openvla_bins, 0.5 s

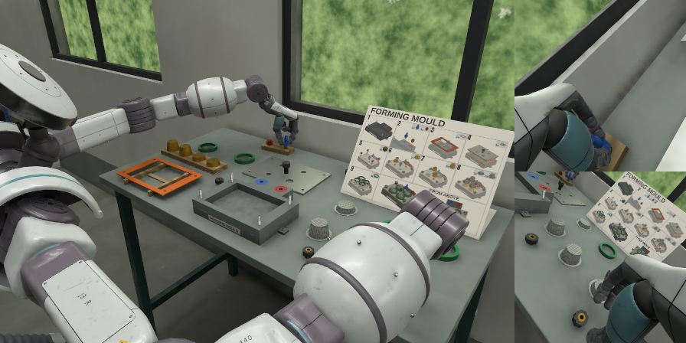R 295 229 818, 3 90 44, 35 -42 84, 41, tips 21 27 153, 33 89 154, 9 89 154. L 116 -126 1604, 3 90 44, -91 21 -37, 6, tips 21 -39 153, 24 -75 155, 9 -56 78. Base. Camera 1511, -3 -90 -44

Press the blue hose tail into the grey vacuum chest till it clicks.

128 128 128 128 128 128 90 128 128 128 128 128 128 128 128 128 121 99 93 128 130 129 0 128 128 128 128 128 128 128 128 128 128 128 128
